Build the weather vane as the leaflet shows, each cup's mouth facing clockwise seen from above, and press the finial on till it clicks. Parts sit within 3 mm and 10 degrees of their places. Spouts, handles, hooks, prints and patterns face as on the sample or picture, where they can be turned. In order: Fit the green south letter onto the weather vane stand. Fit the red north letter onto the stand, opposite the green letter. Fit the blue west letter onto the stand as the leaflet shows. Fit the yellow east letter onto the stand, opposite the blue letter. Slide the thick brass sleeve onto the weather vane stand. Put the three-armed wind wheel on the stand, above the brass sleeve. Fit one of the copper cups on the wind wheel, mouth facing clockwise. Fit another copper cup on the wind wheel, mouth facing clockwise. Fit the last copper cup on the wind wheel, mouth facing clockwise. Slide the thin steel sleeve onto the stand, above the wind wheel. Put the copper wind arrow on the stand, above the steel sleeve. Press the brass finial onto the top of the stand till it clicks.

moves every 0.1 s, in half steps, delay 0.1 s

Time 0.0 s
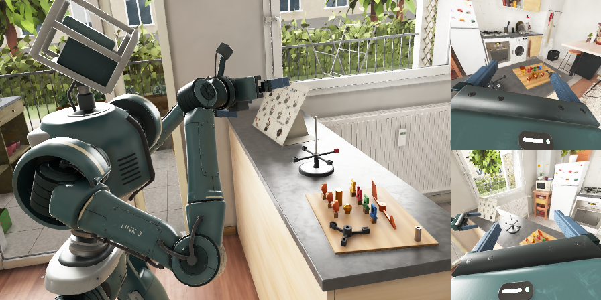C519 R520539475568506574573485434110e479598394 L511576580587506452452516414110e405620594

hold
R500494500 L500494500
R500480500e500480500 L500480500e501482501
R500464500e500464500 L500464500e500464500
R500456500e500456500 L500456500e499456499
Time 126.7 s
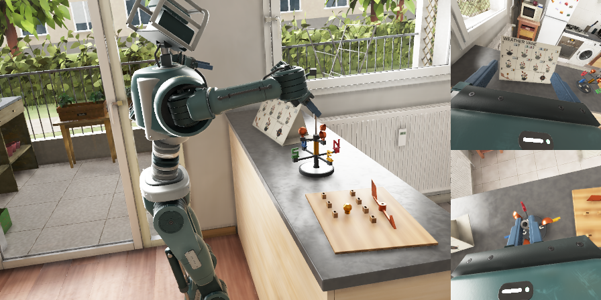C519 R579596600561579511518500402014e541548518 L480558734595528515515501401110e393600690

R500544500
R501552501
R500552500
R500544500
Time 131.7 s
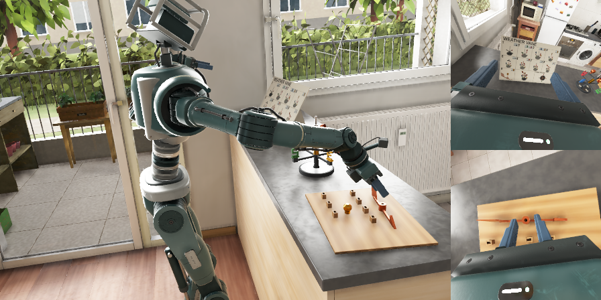C519 R605634510557582508513501401035e513564468 L480558734595528515515501401110e393600690

R506536508
R507536507e519504515
R507534504e513504512
R509528503
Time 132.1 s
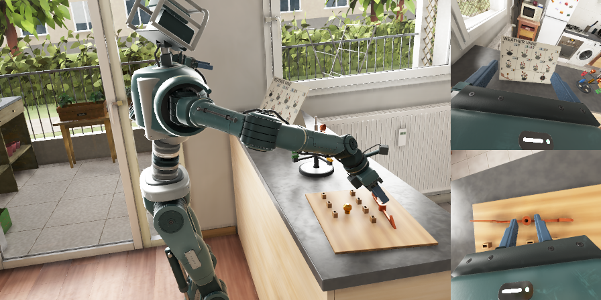C519 R606641511557582508513501401035e516566471 L480558734595528515515501401110e393600690

R506526500
R504522501
R503512500
hold
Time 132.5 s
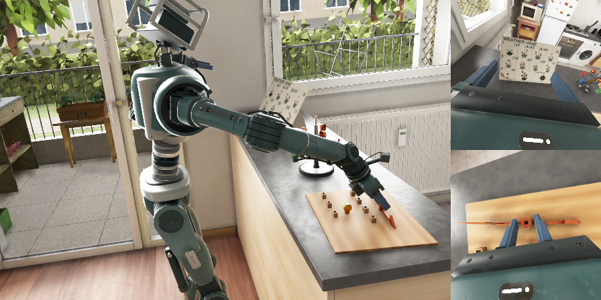C519 R607646512557582508513501401035e518568473 L480558734595528515515501401110e393600690

R500500500
R500500500500500500465
hold
hold
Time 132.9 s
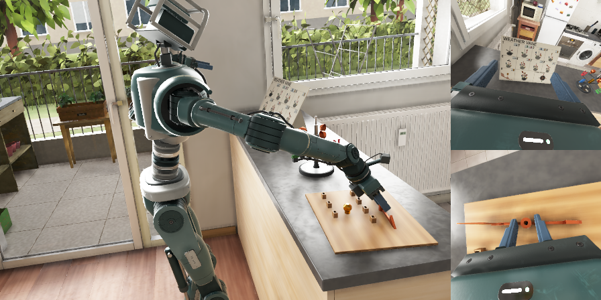C519 R607647512557582508513501401033e518568473 L480558734595528515515501401110e393600690

hold
hold
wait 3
R499484504
R496466510500498500500
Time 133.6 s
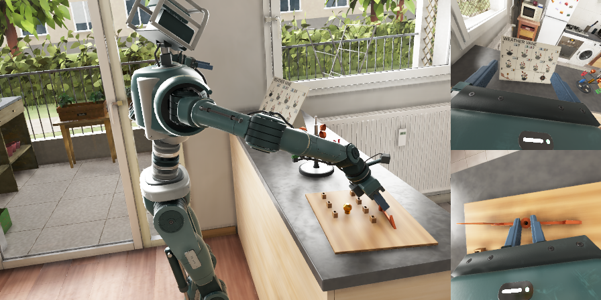C519 R607647512557582508513501401020e518568473 L480558734595528515515501401110e393600690

R490444526500496500500
R480432542500492500500
R475420556500490500500
R471418563500490500500
